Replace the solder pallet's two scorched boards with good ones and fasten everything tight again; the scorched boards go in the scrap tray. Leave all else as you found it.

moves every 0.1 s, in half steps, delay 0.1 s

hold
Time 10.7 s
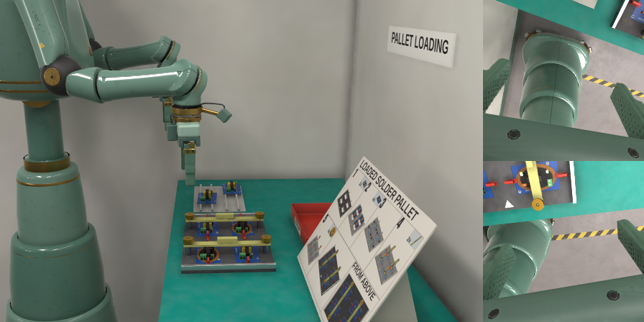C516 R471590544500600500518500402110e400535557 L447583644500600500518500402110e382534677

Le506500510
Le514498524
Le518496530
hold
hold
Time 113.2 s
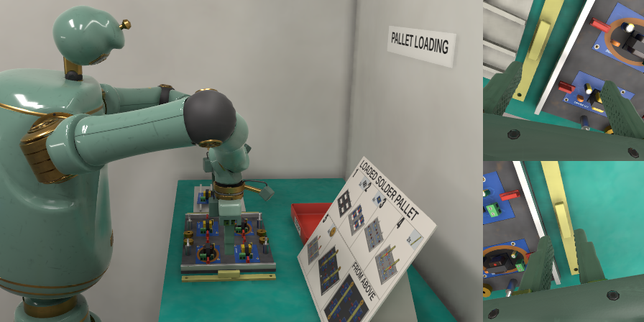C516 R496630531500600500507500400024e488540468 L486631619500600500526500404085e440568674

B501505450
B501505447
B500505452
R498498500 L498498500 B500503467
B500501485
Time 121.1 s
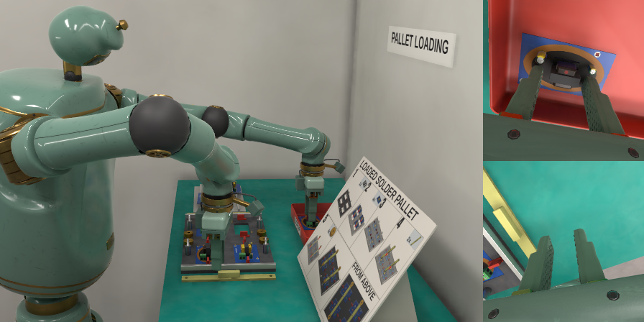C516 R490629512500600500487500401024e471540452 L551642613500600500508500400044e482576631

L500476500
L498460500
L496448502
L488450512
L474462528
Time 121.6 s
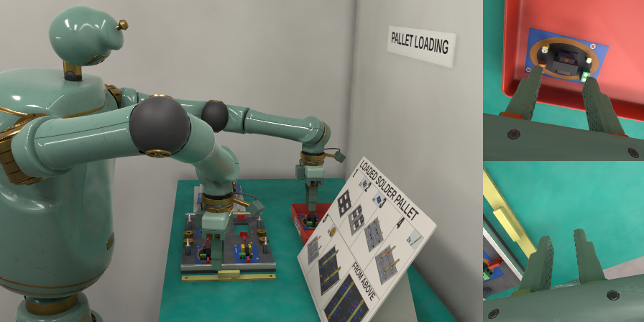C516 R490629512500600500487500401024e471540452 L551634613500600500508500400044e482572633

L453478553
L433492577
L419500591e430492611
L414500597
L412500597
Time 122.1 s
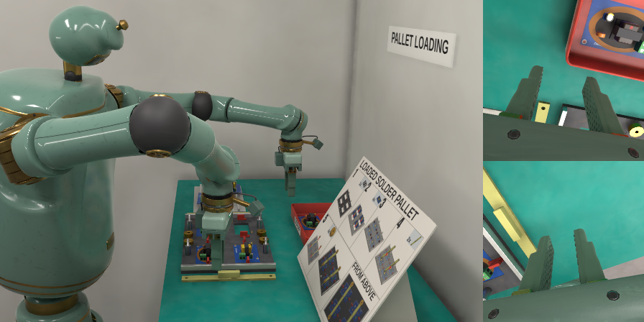C516 R490629512500600500487500401024e471540452 L536629631501600501508500400044e470570656

L410502599
L412500599
L412500599
L412500599
L412500599
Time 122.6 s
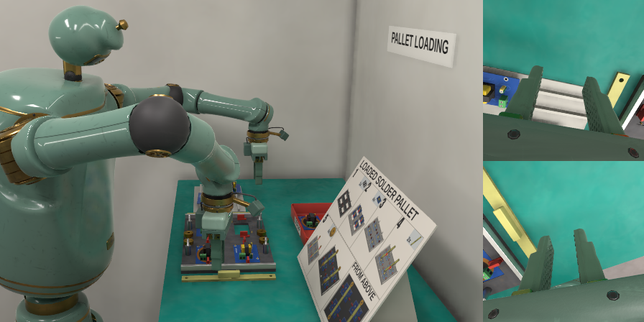C516 R490629512500600500487500401024e470540452 L513629657501600500508500400044e446568678

L417500593
L425502583
L445510561
L465516539500500502500
L484512520
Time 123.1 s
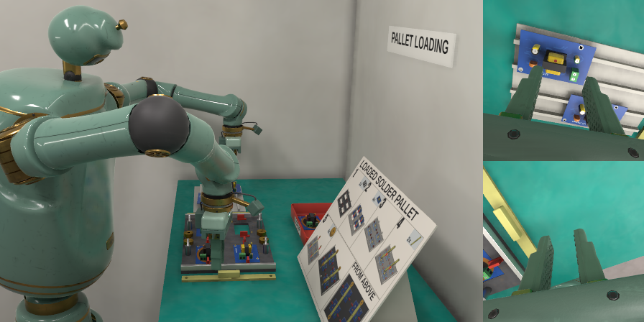C516 R490629512500600500487500401024e470540452 L494631678500600500508500400044e423564686

hold
hold
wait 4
L500500498
hold
hold
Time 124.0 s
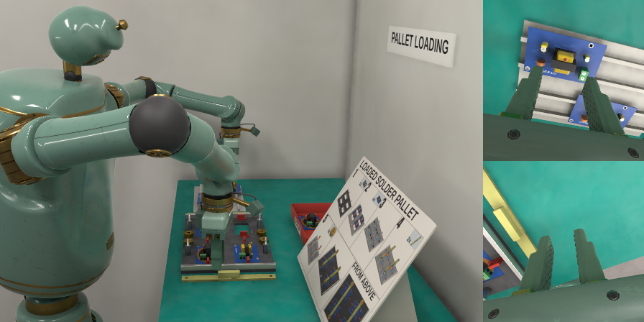C516 R490629512500600500487500401024e471540452 L493632680500600500508500400044e422563686

L500498500
L500500500
L500510502
L498522502
L498530502
L498532500
L500524500
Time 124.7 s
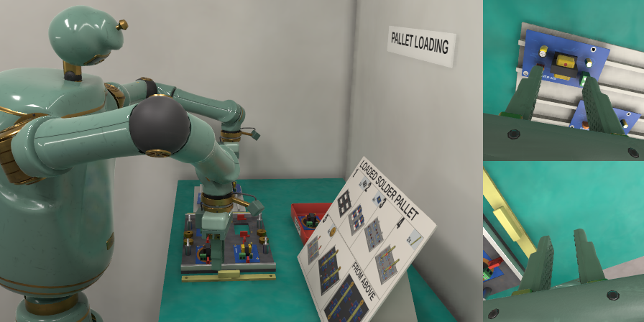C516 R490629512500600500487500401024e471540452 L493636680500600500508500400044e423564686

L500514500
L498506500
L498502500
hold
hold
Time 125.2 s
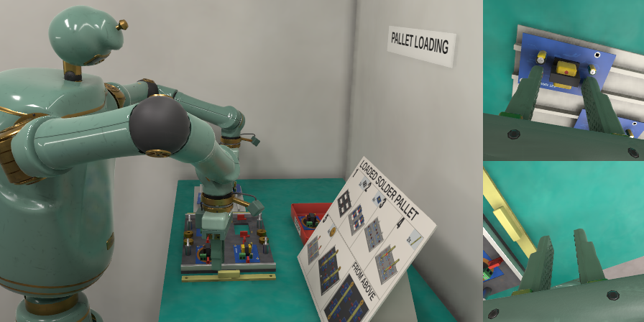C516 R490629512500600500487500401024e471540452 L493640680500600500508500400044e423565686

L500498500502502500481
hold
L500498500500500498500
hold
hold
hold
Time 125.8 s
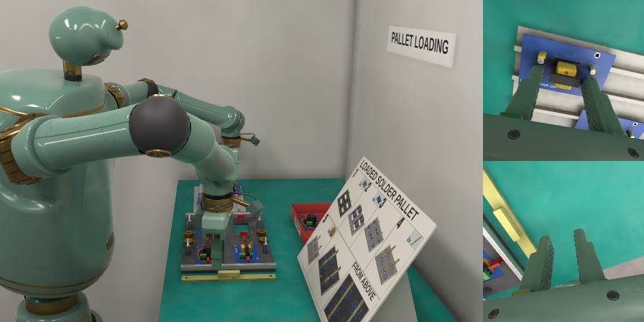C516 R490629512500600500487500401024e471540452 L493640680500600500507500400044e423565686

L498500498500500500493
hold
hold
hold
L500492500
L500482500
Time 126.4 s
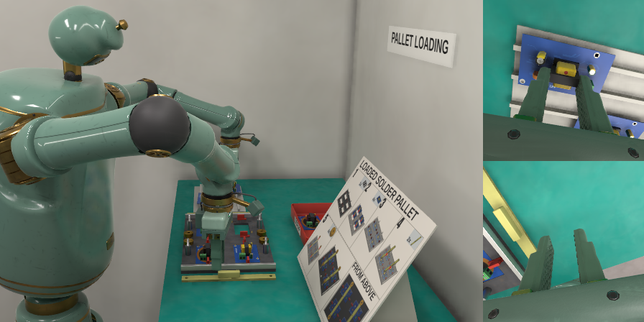C516 R490629512500600500487500401024e471540452 L493640680500600500507500400029e423565686

L500464500
L498450498
L500442486
L503442468
L507462440500500502500
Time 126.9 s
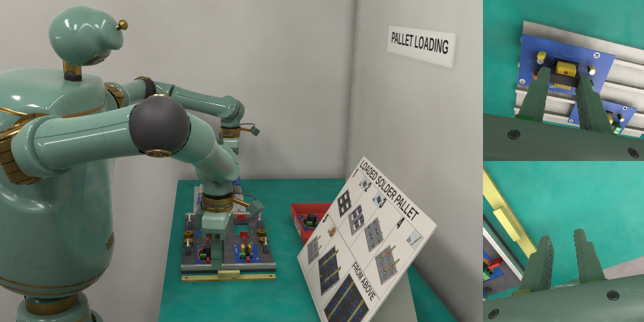C516 R490629512500600500487500401024e471540452 L493630679501600501507500400029e421563687

L509484412
L512496392
L512498384498500500500
L512498382e556506483
L512500380e566504477
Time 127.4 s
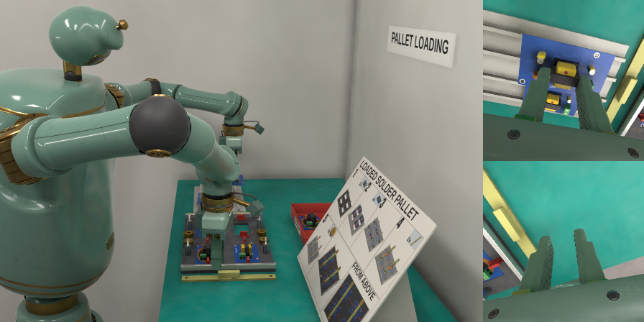C516 R490629512500600500487500401024e471540452 L496625655500600501507501400029e429565685

L514498382
L512500382
L512498380
L512498382
L512498390
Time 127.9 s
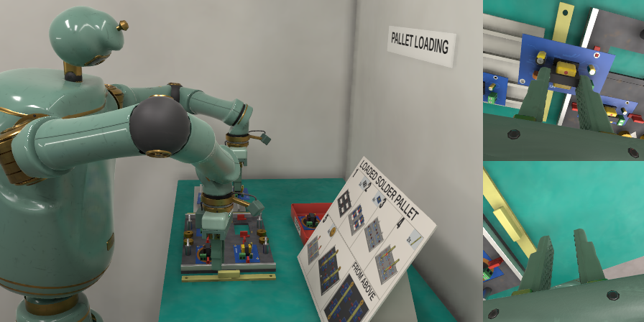C516 R490629512500600500487500401024e471540452 L499625623500600501507501400029e449567676

L510502402
L505512430
L503524458
L500538480
L500542494
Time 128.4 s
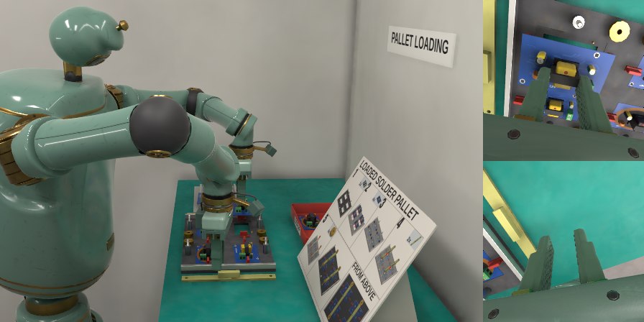C516 R490629512500600500487500401024e471540452 L502627601500600501507501400029e464569663

L500532500
L498520502
L498508500
hold
L500498500
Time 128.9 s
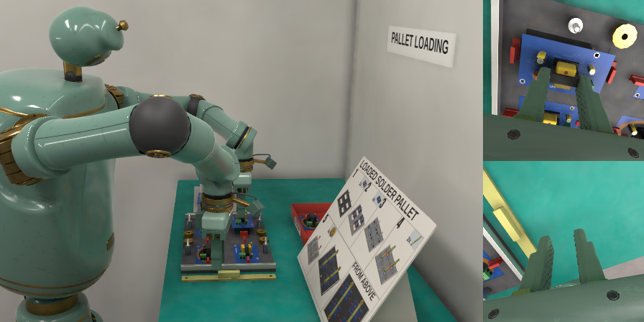C516 R490629512500600500487500401024e471540452 L502635600500600500507500400029e465573662

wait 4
L498498502
hold
hold
hold
L498508500
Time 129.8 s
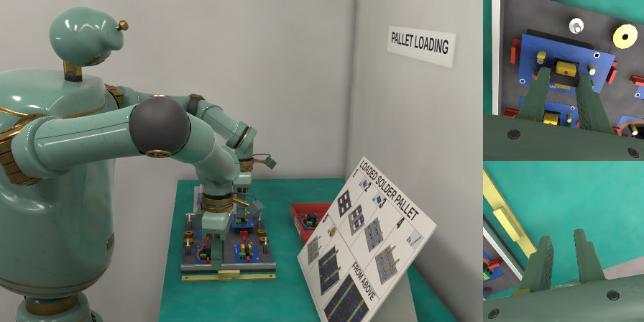C516 R490629512500600500487500401024e471540452 L502635600500600500507500400029e464573662

L498516500
L498522500500502500500
L498522500
L500516500
L500510500
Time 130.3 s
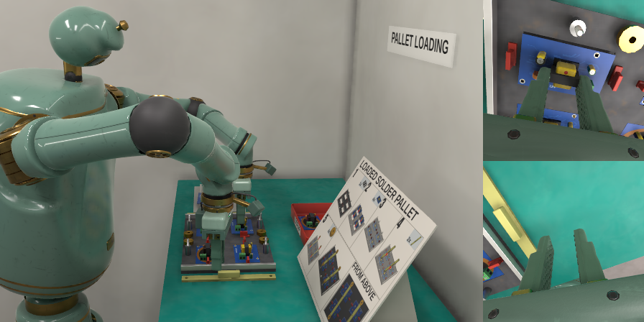C516 R490629512500600500487500401024e471540452 L502640600500600500506500400029e464576662

hold
hold
L498500500
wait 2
L498500500500500500540
L498500500500500500540
L500500500498500500540
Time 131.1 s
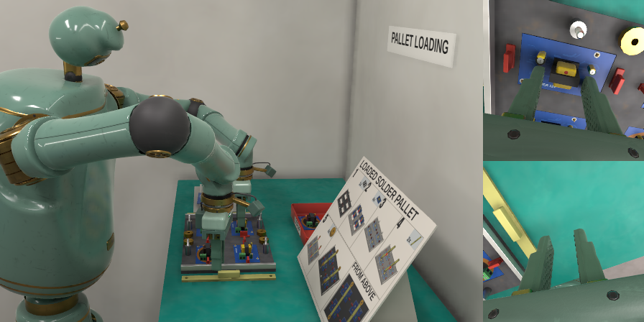C516 R490629512500600500487500401024e471540452 L502641600500600501506501400056e464576662

L500498500498500500515
hold
hold
L494502500
L488506498
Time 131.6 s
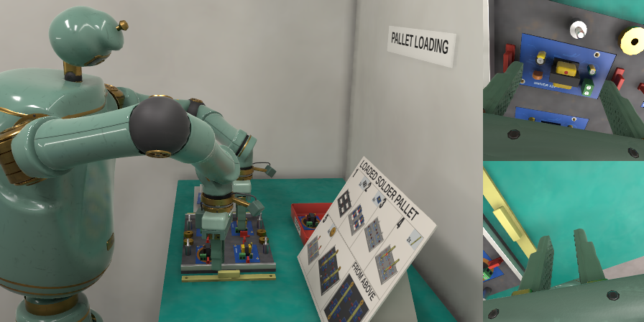C516 R490629512500600500487500401024e471540452 L502641600500600500506500400084e464577662

L486508498500498500500
L488506500
L492504500500500500508
hold
hold
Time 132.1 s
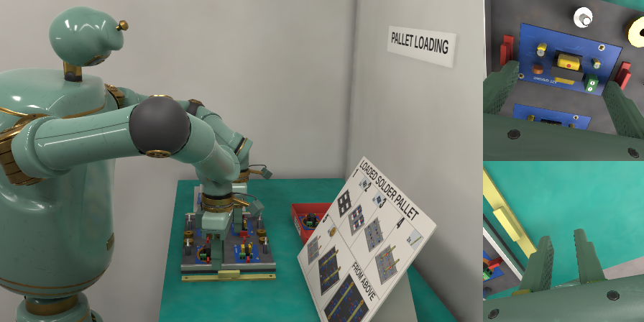C516 R490629512500600500487500401024e471540452 L499643600500600500507500400092e463577663

hold
L500498500500500500518
hold
hold
hold
L498494500
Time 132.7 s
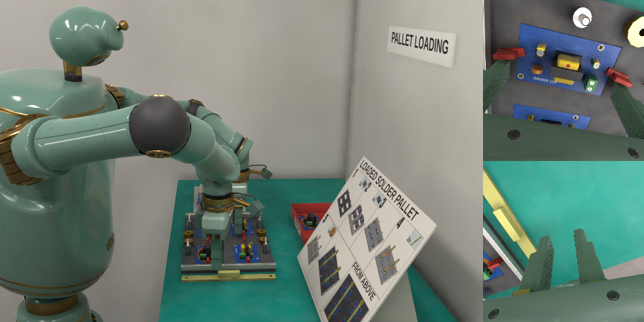C516 R490629512500600500487500401024e471540452 L499643600500600500507500400110e463577663

L498484500
L508478502500500500490
L524482502
L536492503500500500483
L538502503
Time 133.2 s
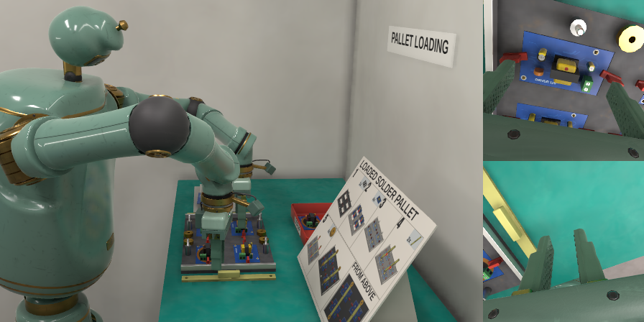C516 R490629512500600500487500401024e471540452 L503639600500600500507500400091e464576662

L530512500
L514520500
L498518500
L486508500
L484500500
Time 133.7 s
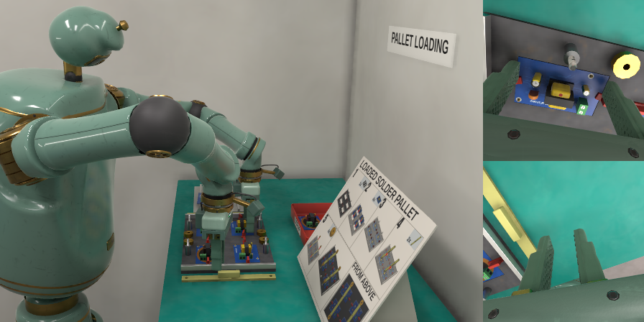C516 R490629512500600500487500401024e471540452 L507643600500600500507500400090e466578660

L488498500
L492492500
L498482500
L500466500500500502490
L498448500
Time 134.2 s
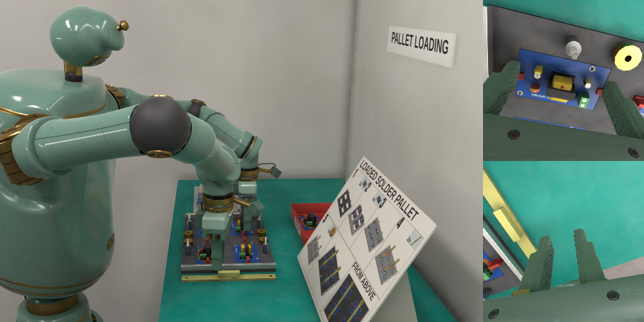C516 R490629512500600500487500401024e471540452 L506641600500600500507500400089e465577661

L492448500500500500464
L490460500
L492476498
L494490498
hold
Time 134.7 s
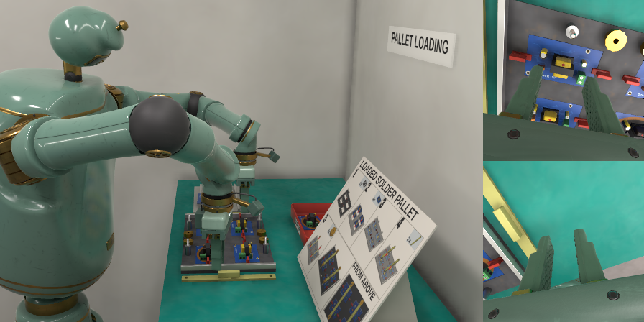C516 R490629512500600500487500401024e471540452 L504631600500600500507500400044e465571662

hold
hold
L492500490500500500506
L484500476500500500510
L471498454
L457498433500500500510
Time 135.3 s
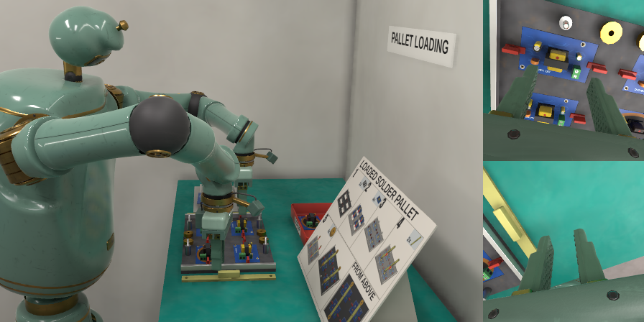C516 R490629512500600500487500401024e471540452 L502631597500600500507500400054e466571661

L447498417
L441498411500500502510
L439498407
L439498407498500500508
L445498415
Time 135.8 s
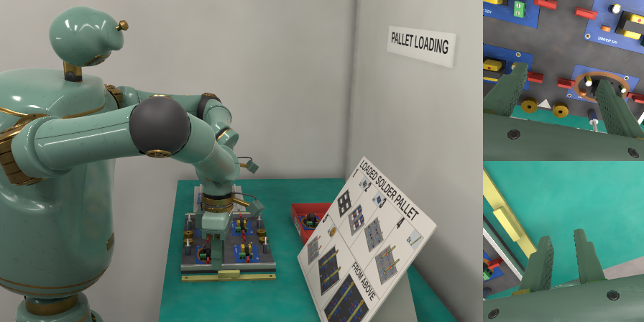C516 R490629512500600500487500401024e471540452 L487631574500600500507500400082e476570647

L451500425500500500503e527504428
L465500445
L479500468
L488500486
hold
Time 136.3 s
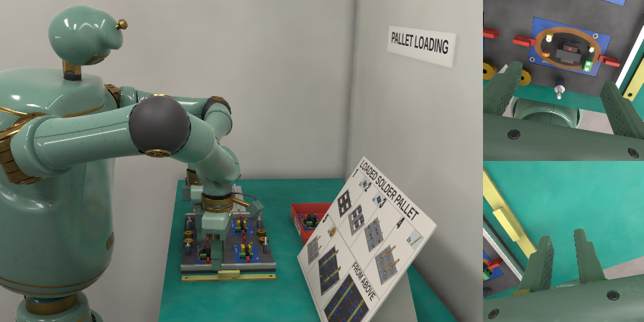C516 R490629512500600500487500401024e471540452 L477631559500600500507500400085e482570631

hold
hold
L500516500
L500534500
L500544500
L500544500498500500500
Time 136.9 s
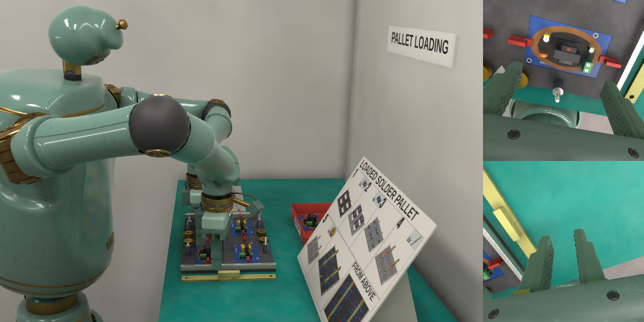C516 R490629512500600500487500401024e471540452 L477634558500600500507500400085e482573631

L500534500
L500522502500500500500
L506512502
L514504500
L516500500
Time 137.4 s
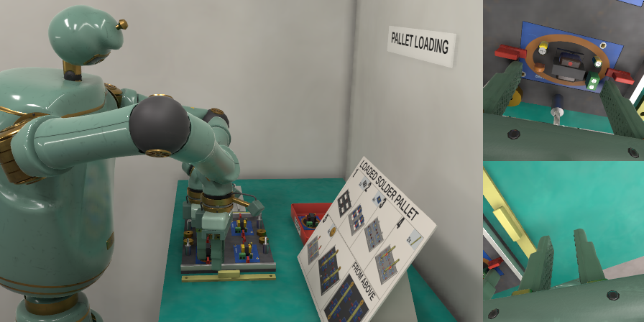C516 R490629512500600500487500401024e471540452 L478643559500600500507500400085e481579631

L516498502
L514498502
L510498500500500498510
hold
hold
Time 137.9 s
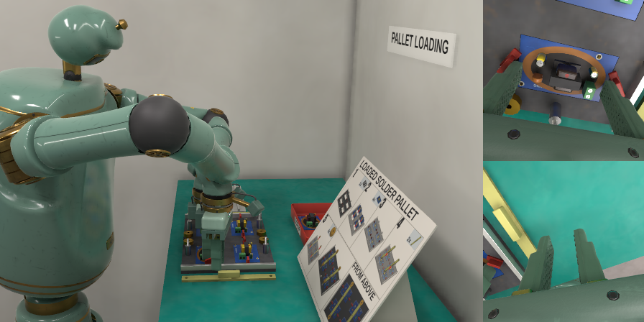C516 R490629512500600500487500401024e470540452 L481643559499600500507500400088e481578631

hold
hold
L496492500
L494486500500500500490
L494488500500500500490
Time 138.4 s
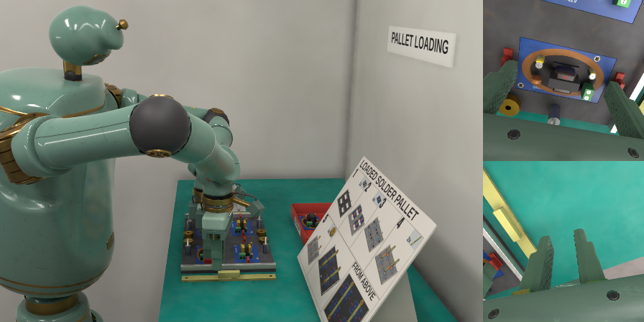C516 R490630512500600500487500401024e471540452 L481642559500600500507500400094e481578631

L496492500500500500490
hold
hold
L500500502500500500460
L500500502500500500460
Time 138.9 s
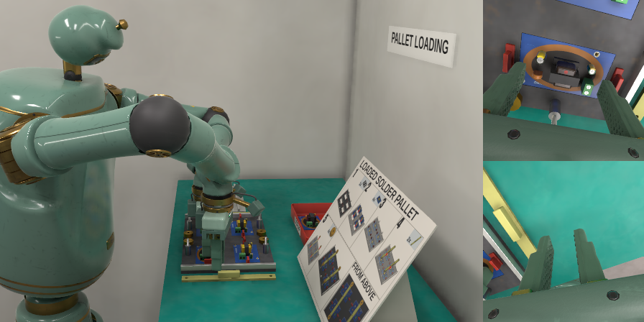C516 R490629512500600500487500401024e471540452 L481641559500600500507500400063e481577631

L498498500500500500477
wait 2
L500500500
L500500500500500500493
L500500500500500500504
hold
L498498500
hold
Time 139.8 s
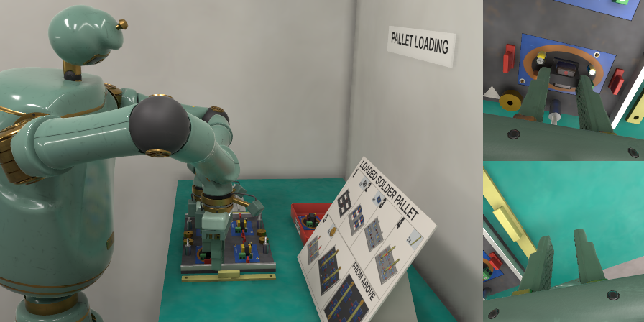C516 R490629512500600500487500401024e471540452 L481641559500600500507500400029e481577631

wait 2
L500488500
L500476500e502490502
L500456500e506476502
L500442500
L512444504
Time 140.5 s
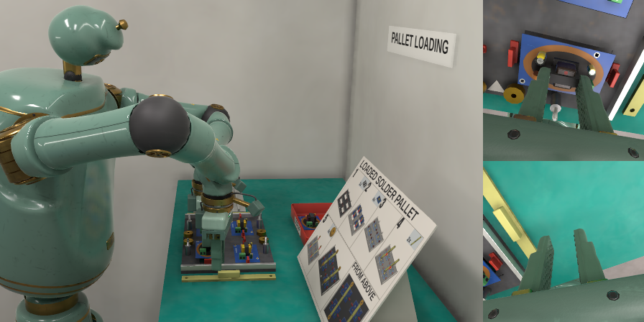C516 R490629512500600500487500401024e471540452 L481637559500600500507500400029e482574632

L528456510
L554476519
L578492527
L595498536
L605498538e494514512
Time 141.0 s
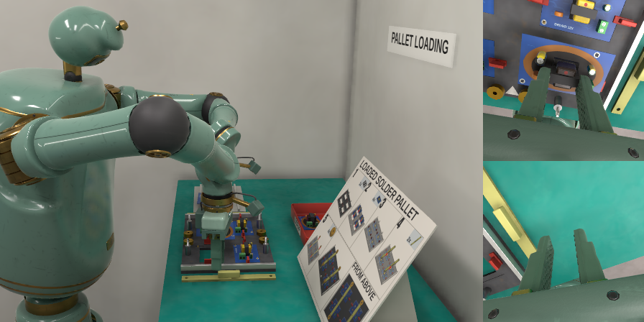C516 R490629512500600500487500401024e471540452 L492627562499600500507500400029e482568635

L607500540
L607500540
L607500538
L609500538
L611500540
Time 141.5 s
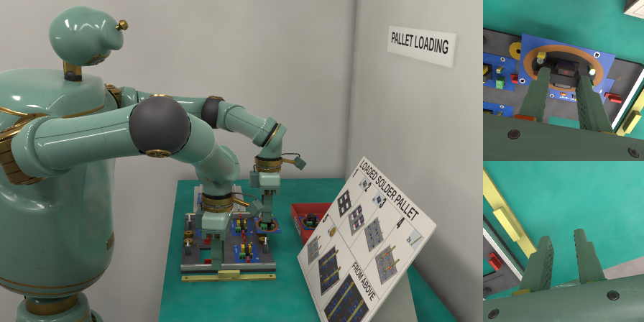C516 R490629512500600500487500401024e471540452 L518626572498600500507500400029e482570634

L609498538500498496500
L601500536
L592504531
L566512521
L540516513
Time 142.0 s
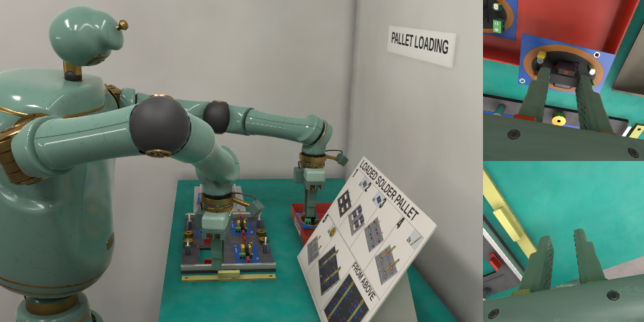C516 R490629512500600500487500401024e471540452 L549627583498600499508499400029e485570617

L518510506
hold
hold
hold
hold
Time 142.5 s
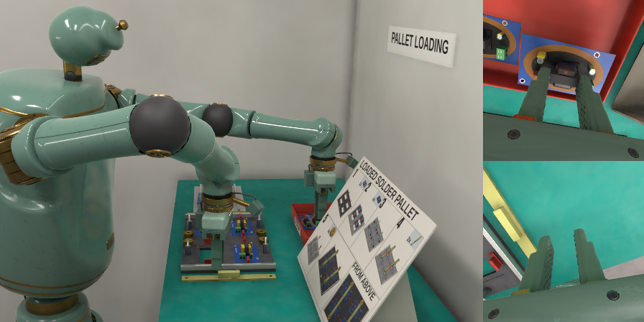C516 R490629512500600500487500401024e471540452 L554629584500600499508499400029e486570609

hold
hold
L498498498
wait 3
L500516502
L500534502
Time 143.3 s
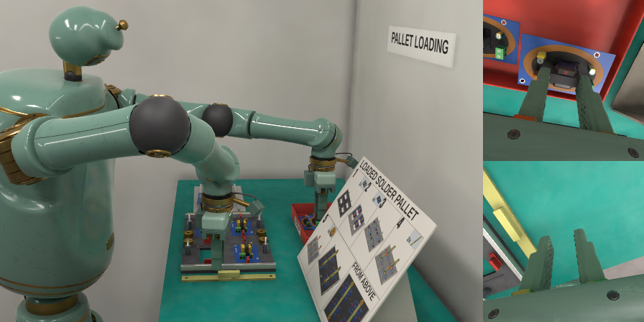C516 R490629512500600500487500401024e471540452 L554630584500600499508499400029e486570609

L500546500
L500546500
L498536500
L500522500
L500510500
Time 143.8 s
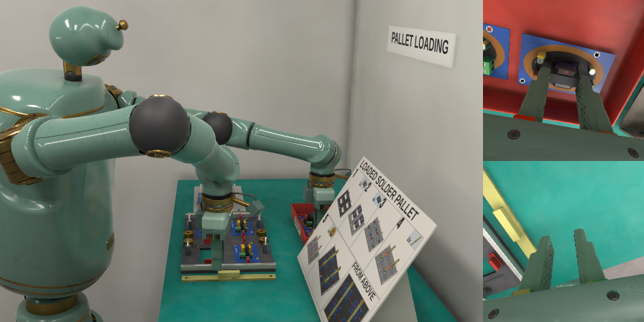C516 R490629512500600500487500401024e471540452 L554641584499600499508499400029e485575604

L500504500500500500515
hold
hold
hold
L498498500
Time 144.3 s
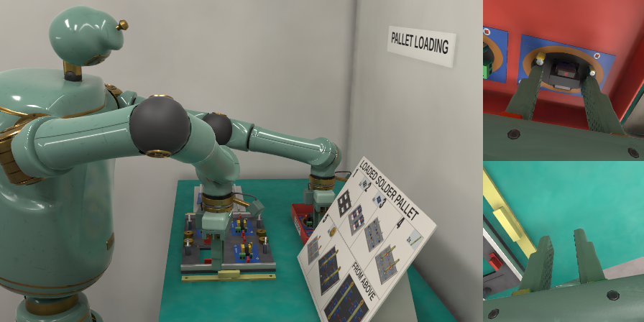C516 R490629512500600500487500401024e471540452 L554642584499600499508499400044e484575600

hold
hold
hold
hold
L500488500
L500476500
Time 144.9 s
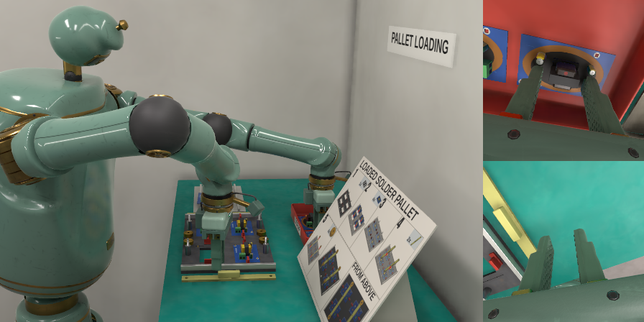C516 R490629512500600500487500401024e471540452 L554642584499600499508499400044e485575601

L498458500
L496444502
L488448510
L476464522
L455480541
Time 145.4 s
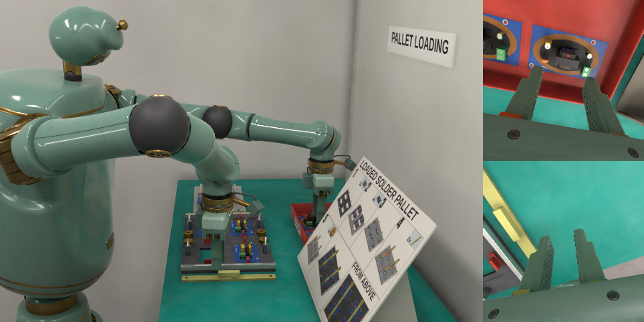C516 R490629512500600500487500401024e471540452 L552630586500600499508499400044e485572612

L435492559500502502500e474504626
L417500573e460502633
L411500577
L409502581
L407500583500502502500
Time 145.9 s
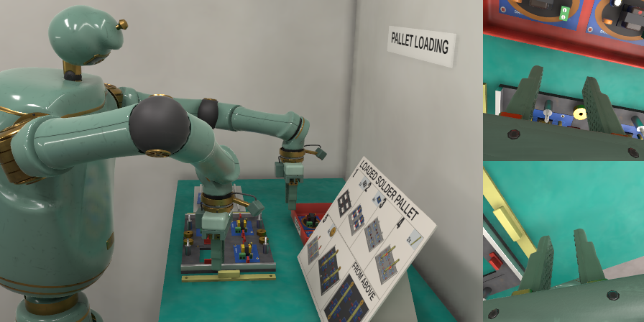C516 R490629512500600500487500401024e470540452 L534629603501600500507500400044e477573644

L407500583
L407500581500502504500
L409500581500504504500
L409500583
L409500583
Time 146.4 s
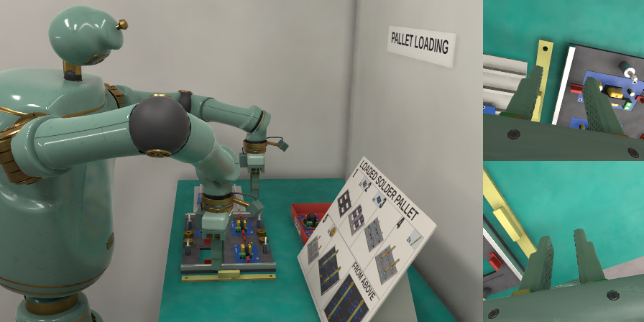C516 R490629512500600500487500401024e470540452 L509629625500600500504500400044e456571670

L407500583500502502500
L409500581
L411500581
L415502579500502502500
L423504571
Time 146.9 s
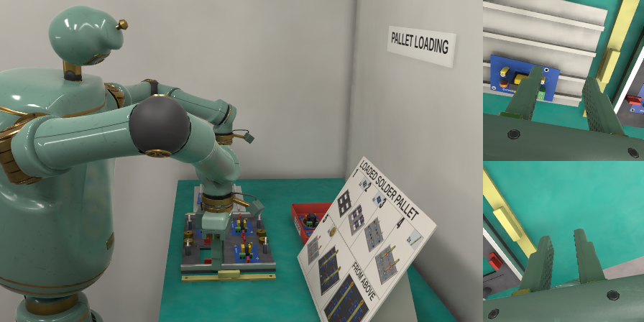C516 R490629512500600500487500401024e471540452 L485629647500600500503500400044e427565685

L441510553
L463516533
L484512516
L494504506
hold
